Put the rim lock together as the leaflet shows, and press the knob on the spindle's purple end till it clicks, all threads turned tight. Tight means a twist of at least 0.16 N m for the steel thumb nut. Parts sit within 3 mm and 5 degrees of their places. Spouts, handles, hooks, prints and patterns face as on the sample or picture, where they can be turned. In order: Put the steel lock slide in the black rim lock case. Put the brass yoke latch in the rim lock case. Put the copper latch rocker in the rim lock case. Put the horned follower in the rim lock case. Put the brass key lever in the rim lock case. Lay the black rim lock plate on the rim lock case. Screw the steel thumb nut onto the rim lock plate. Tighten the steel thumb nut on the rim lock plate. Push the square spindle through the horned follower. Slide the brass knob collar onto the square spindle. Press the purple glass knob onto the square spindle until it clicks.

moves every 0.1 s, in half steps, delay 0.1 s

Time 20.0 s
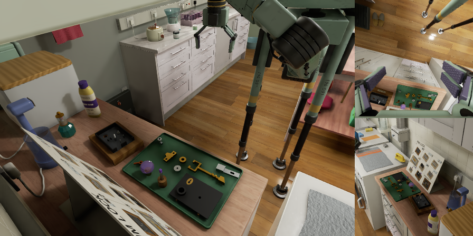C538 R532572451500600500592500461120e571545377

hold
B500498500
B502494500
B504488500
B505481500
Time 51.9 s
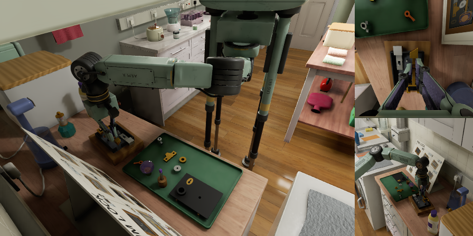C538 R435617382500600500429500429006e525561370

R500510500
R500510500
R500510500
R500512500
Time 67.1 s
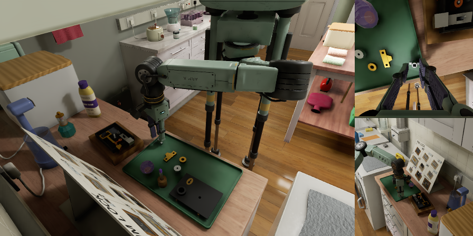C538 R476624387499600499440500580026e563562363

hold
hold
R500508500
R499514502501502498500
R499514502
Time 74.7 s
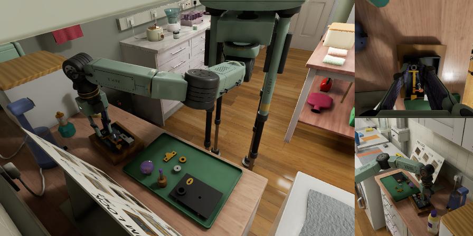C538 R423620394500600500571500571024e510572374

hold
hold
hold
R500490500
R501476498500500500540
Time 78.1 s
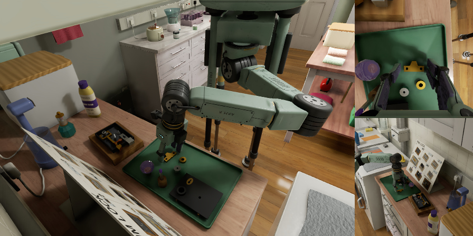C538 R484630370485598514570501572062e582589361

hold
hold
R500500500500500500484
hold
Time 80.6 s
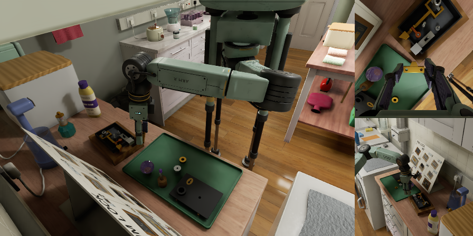C538 R458617383486599498490500599050e554566362

R433480532496434507500e423484519
R444484527497444508500e432498515
R454494522498454506500e447496515
R466502516499468504500
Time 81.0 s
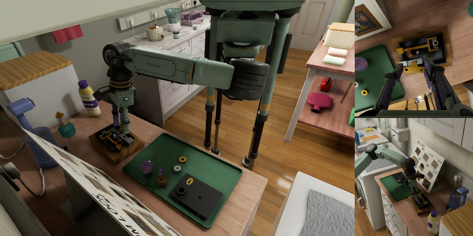C538 R442612391485598488439501579050e534561367

R479508510499480504500
R493514503499492502500
R499510502500498500500
hold
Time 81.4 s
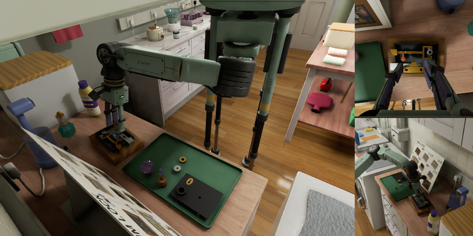C538 R438614393485598485430500571050e531560368

hold
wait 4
R501502498
R501506498
R501508498
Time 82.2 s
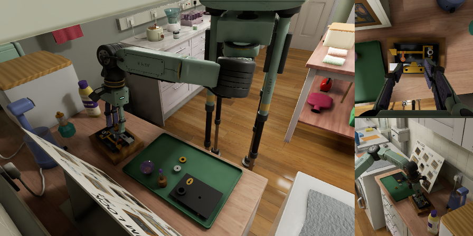C538 R438615393485598485430500571050e531561368

R502508501499500502500
R502510501
R501510498
R500510500
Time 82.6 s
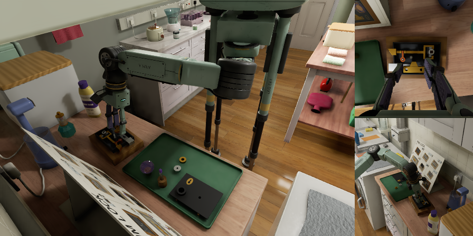C538 R438617392484598485430500571050e531562367

R500510500
R500510500
R500510500
R500510500
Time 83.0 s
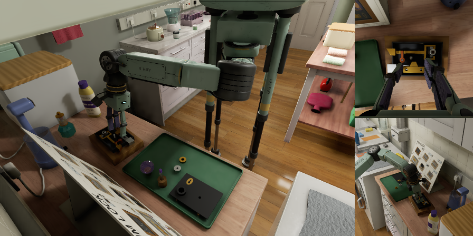C538 R438619392484598485430500571050e531562367

R500510500
R500510500
R500510500
R500506500
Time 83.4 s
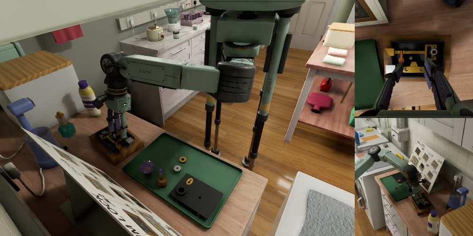C538 R438621392484598485430500571050e531564367

R500500500
hold
hold
hold
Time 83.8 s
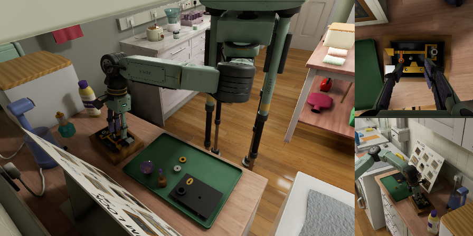C538 R438621392484598485430500571050e531563367

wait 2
R500500500500500500510
R500500500500500500505
hold
R500498500
hold
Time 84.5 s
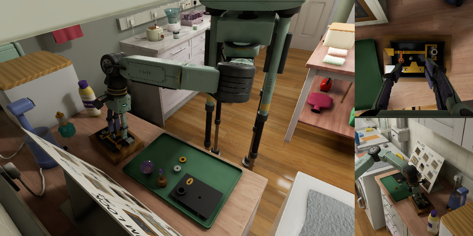C538 R438621392484598485430500571056e531563367

hold
hold
R500488500
R500474500500500500540
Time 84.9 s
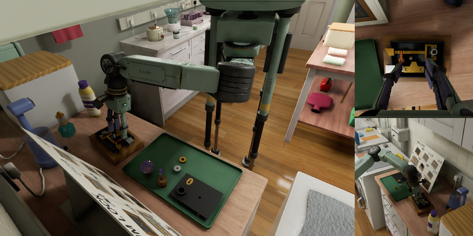C538 R438621392484598485430500571056e531563367

R506464494498504499540
R516464487499510497540
R533474472499520494537
R550488454498530492500
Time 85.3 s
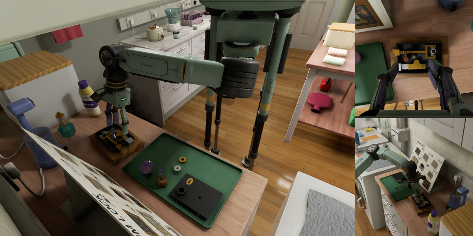C538 R442613389485598485435502576080e535560367

R569494435499542490500
R581494424501550488500
R591492416499554487500
R591492417499556487500
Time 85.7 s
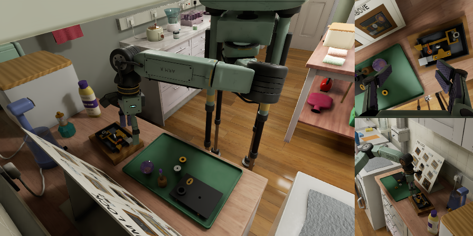C538 R459612374488599489466506594100e553564362

R592492415500558486500
R592492415502558487500e579528497
R592492415502558489500e572530500
R592492415502558489500e568506509
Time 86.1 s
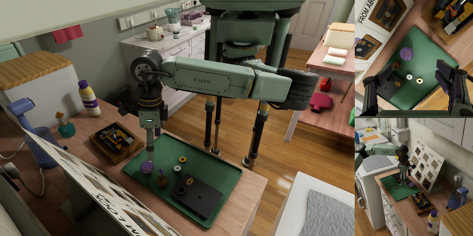C538 R476610358493600494503507600100e567568362

R588492417502556489500e566486517
R582494423501552491500
R575498430503546492500e543500512
R561506444503538495500e530486513
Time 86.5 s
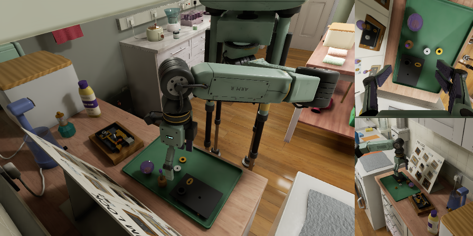C538 R495609341497600498542503591100e581569364

R544522459501530496500e522490510
R529536474499520497500
R517548482501512498500
R509552489501506498500
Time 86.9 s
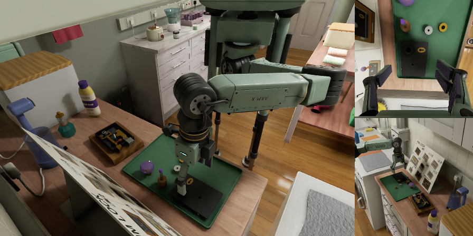C538 R504616332499600500560500580100e587570366

R502552497
R500550500
R500540500
R500526500
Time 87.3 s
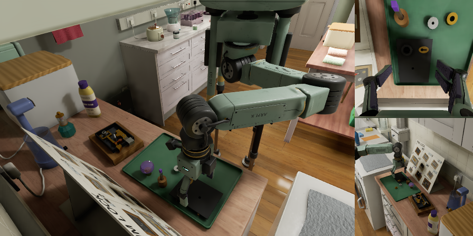C538 R504625332500600500561500579100e588574365

R500512500
hold
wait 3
R501508503
R501514503
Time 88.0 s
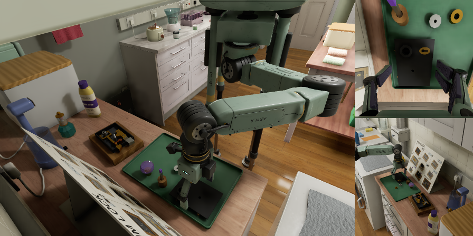C538 R504628332500600500561500580100e588576365

R499518502
R499516502
hold
hold
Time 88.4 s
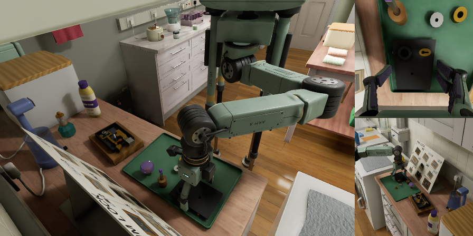C538 R504631333500600500561500579100e589578365

hold
R501500498500500500480
hold
hold
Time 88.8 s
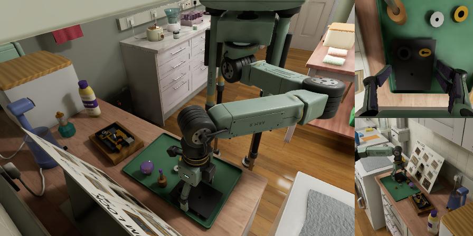C538 R504631332500600500561500580096e589578365

hold
hold
hold
hold
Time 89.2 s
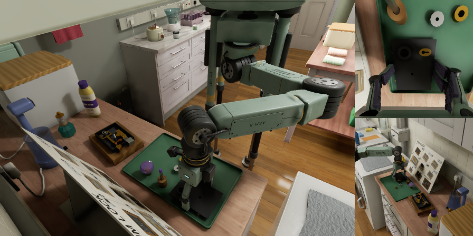C538 R504631332500600500561500580089e589578365

hold
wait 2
R500488500
R499470502
R496444502
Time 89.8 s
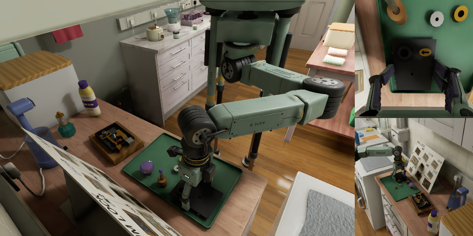C538 R505630332500600500561500580089e588576365

R494424506
R480424516500502500500
R463438531
R439460548500504500500
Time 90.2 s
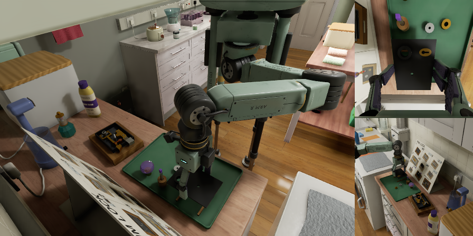C538 R501616335500600500561500579089e584569365

R426482561500504500500
R419496568500504500500
R416498569500504500500
R415498571500506500500
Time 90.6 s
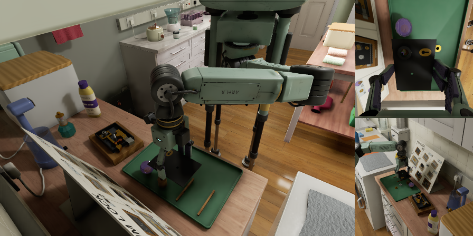C538 R488612346500600500563500578089e575566363

R412500571
R417502567501504503500
R416500569501506503500
R417498567
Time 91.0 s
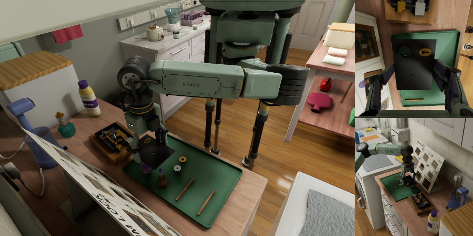C538 R467613363500600500566500575089e555564362

R416498569500504500500
R416500569500506500500
R417500567
R425500563499504502500
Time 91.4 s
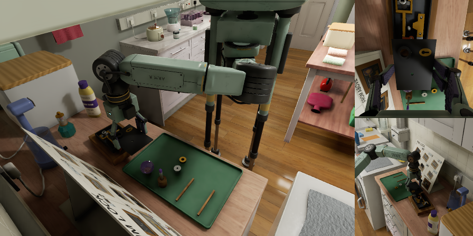C538 R449613378501600500569500573089e535563366

R432502556
R447506544499504502500
R462510532
R478514519
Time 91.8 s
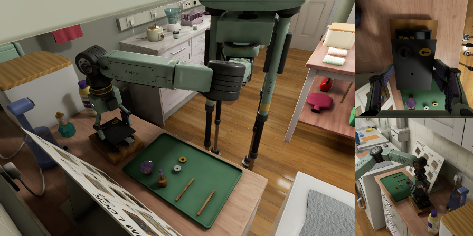C538 R436614389500600499570501571089e522563370

R490514508502500501500
R496508502
R500502500
hold
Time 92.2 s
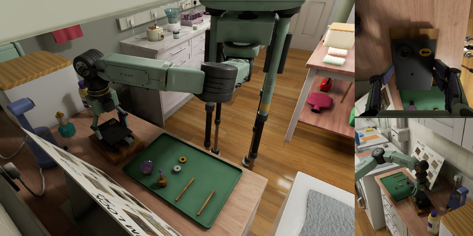C538 R433617390500600500570500571089e521565370

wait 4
R500498500
R500502500498502499500
R500506500
R500508500
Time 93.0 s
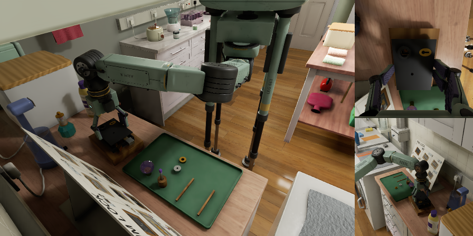C538 R433618390500600499571501570089e521565370

R500508500
R500508500
R500508500
R501508498
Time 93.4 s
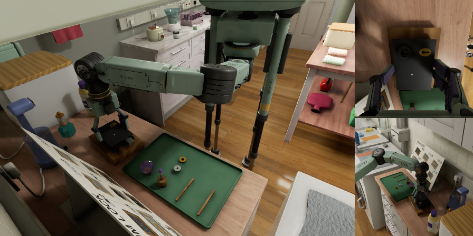C538 R433620390500600499571501570089e521566370

R501508498
R500508500
hold
hold
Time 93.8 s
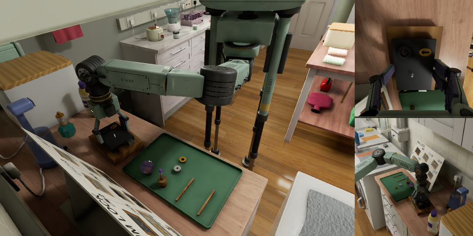C538 R433622390500600499571500570089e521567370

R500500500
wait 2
R500502500500500500510
R500502500500500500508
hold
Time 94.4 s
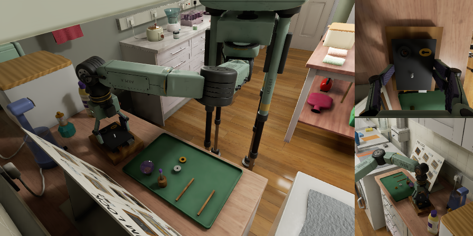C538 R433622390500600500571500570095e521567369

hold
hold
hold
R500488500
R501474498500500500460
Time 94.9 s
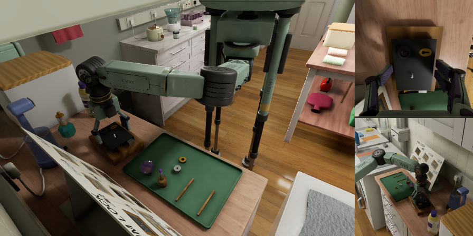C538 R433622390500600500571500570097e521567370

R508460496500496500460
R518460491498488499460
R535472480500476500460
R551490469500464500460
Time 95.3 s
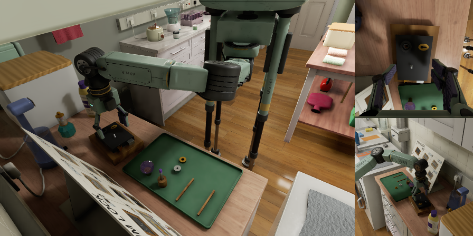C538 R436614389500600499567501575078e523564370

R571504454500450500461
R586508446500438500500
R597508440500430500500
R601508438503428499500
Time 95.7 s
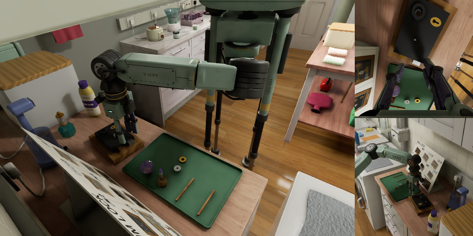C538 R455615377499600499526501597038e544560365

R605510435503426499500
R603510439501428498500e604500499
R596508441501432498500e594526495
R585508448500440500500e582528499
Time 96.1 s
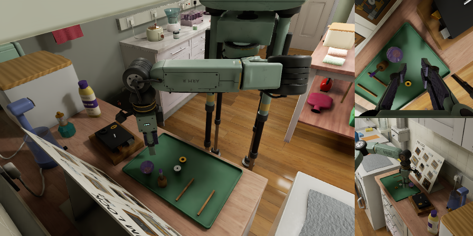C538 R474617365500600500479500598035e562559364

R570514455500450500500
R558516464499458497500
R541526474499470497500
R528534483500480500500
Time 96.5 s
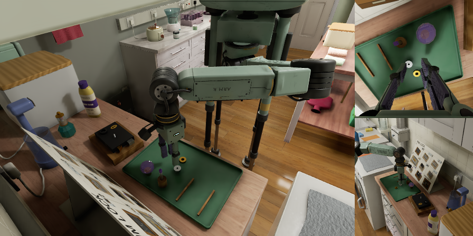C538 R489621356500600500444500583035e579563365

R516534491500490500500
R505524496
R499512502
R499504502
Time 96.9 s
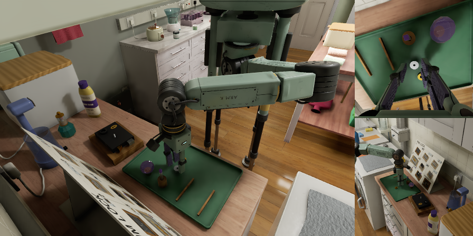C538 R491626355500600500441500580035e581565365

hold
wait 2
R500506500
R500514500
R499518502
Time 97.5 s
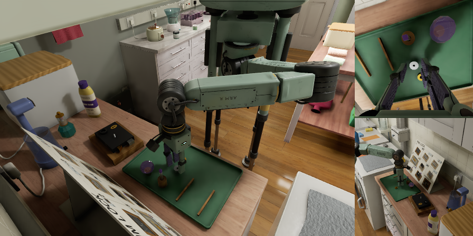C538 R491627355500600500441500581035e581565365

R499514502
R500508500
hold
hold
